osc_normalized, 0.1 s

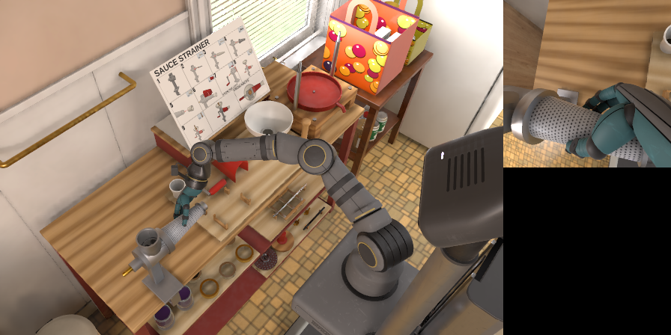R 537 236 171, -57 73 -38, 57 1 -82, 41, tips 12 12 104, 19 66 105, 3 64 105. Base. Camera -33 582 1220, 42 -47 -78, -74 -67 1

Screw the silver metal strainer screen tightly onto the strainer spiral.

[0.000, 0.000, 0.000, 0.000, 0.000, 0.000, 0.36, -0.003, -0.027, 0.018, 0.000, 0.017, 0.007, -0.002, 0.012, 0.004, 0.000, 0.000, 0.000]
